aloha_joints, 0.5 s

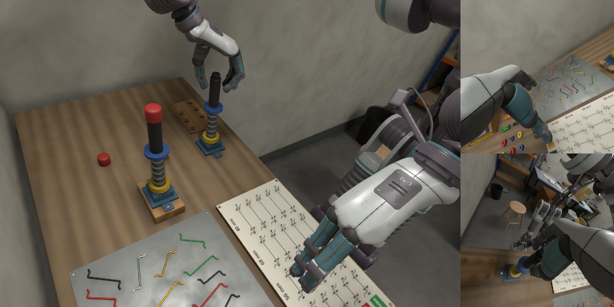R joints -42 119 39 108 133 -84 -125, 487 -361 229, 1 2 -100, -89 45 -1, 38, tips 21 29 153, 34 87 155, 9 87 155. L joints 65 47 -49 132 41 -100 62, 584 143 255, 0 0 -100, -100 0 0, 119, tips 21 13 152, 30 -130 154, 6 -130 154. Torso joints 539. Base. Camera 874 216 644, -46 -56 -69, -83 55 11
[1.137, 0.817, -0.860, 2.300, 0.721, -1.739, 1.084, 1.00, 0.021, 0.013, 0.152, 0.030, -0.130, 0.154, 0.006, -0.130, 0.154, -0.728, 2.079, 0.678, 1.886, 2.328, -1.474, -2.176, 0.32, 0.021, 0.029, 0.153, 0.034, 0.087, 0.155, 0.009, 0.087, 0.155, 0.539, 0.000, 0.000, 0.000]

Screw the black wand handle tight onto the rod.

[1.138, 0.816, -0.860, 2.301, 0.721, -1.740, 1.086, 1.00, 0.021, 0.013, 0.152, 0.030, -0.130, 0.154, 0.006, -0.130, 0.154, -0.756, 2.226, 0.710, 1.990, 2.026, -1.682, -2.733, 0.32, 0.021, 0.028, 0.153, 0.034, 0.087, 0.154, 0.009, 0.087, 0.155, 0.539, 0.000, 0.000, 0.000]
